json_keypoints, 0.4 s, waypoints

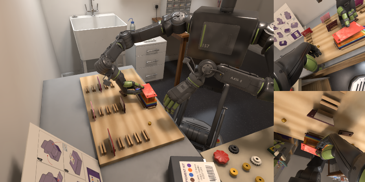R 386 -270 94, -52 84 -14, 0 -17 -99, 0, tips 15 39 124, 24 53 125, 6 53 125, -10 43 56, -22 42 51. L 430 -89 88, -9 -11 -99, -80 61 0, 35, tips 15 -22 125, 21 -71 125, 4 -72 126, -12 -73 122, -27 -75 109. Base. Camera 1046 66 618, -71 -39 -59, -48 88 0
{"right": {"points": [448.6, -370.6, 110.7, 386.1, -267.9, 103.4, 386.1, -271.3, 83.7], "thumb": [15.0, 39.5, 123.9], "index": [23.6, 52.8, 125.2], "middle": [6.3, 52.6, 125.2], "ring": [-10.0, 43.3, 55.8], "little": [-21.9, 41.7, 50.6]}, "left": {"points": [440.6, -75.2, 207.0, 407.9, -72.2, 88.4, 451.6, -105.4, 88.2], "thumb": [14.6, -21.7, 124.6], "index": [20.9, -71.5, 125.2], "middle": [4.1, -71.6, 125.8], "ring": [-12.4, -72.7, 121.6], "little": [-27.2, -74.8, 109.1]}, "base": [0.0, 0.0, 0.000]}

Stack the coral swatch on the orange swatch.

{"right": {"points": [448.7, -369.1, 113.9, 386.6, -266.8, 100.5, 385.6, -271.8, 81.2], "thumb": [17.1, 53.1, 118.6], "index": [22.2, 46.8, 122.9], "middle": [5.2, 45.2, 122.3], "ring": [-10.2, 43.6, 55.6], "little": [-21.1, 40.9, 51.3]}, "left": {"points": [440.5, -74.5, 207.0, 407.8, -71.8, 88.3, 451.8, -105.1, 88.2], "thumb": [14.7, -21.3, 124.6], "index": [20.9, -71.8, 125.7], "middle": [4.1, -71.1, 124.8], "ring": [-12.5, -73.0, 121.7], "little": [-27.1, -74.7, 109.1]}, "base": [-0.1, -0.1, 0.000]}
